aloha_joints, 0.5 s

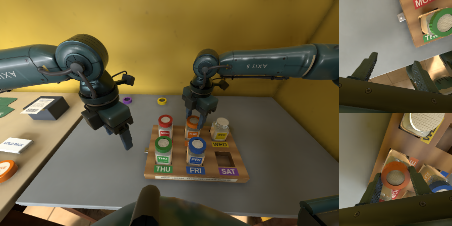R joints 109 40 -105 108 -77 82 129, 430 -147 117, 0 2 -100, -89 -45 -1, 52. L joints 103 36 -85 121 -75 95 -140, 346 97 168, 1 0 -100, -72 -69 -1, 70. Torso joints 288. Base. Head -8 41. Camera 113 -11 444, 75 -10 -66, -13 -99 0
[1.793, 0.621, -1.484, 2.109, -1.310, 1.662, -2.437, 0.64, 1.898, 0.700, -1.840, 1.892, -1.346, 1.423, 2.244, 0.47, 0.288, 0.000, 0.000, 0.000, -0.134, 0.717]

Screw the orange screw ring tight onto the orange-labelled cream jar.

[1.793, 0.621, -1.484, 2.109, -1.309, 1.663, -2.437, 0.64, 1.899, 0.700, -1.841, 1.892, -1.346, 1.422, 2.261, 0.64, 0.288, 0.000, 0.000, 0.000, -0.134, 0.717]
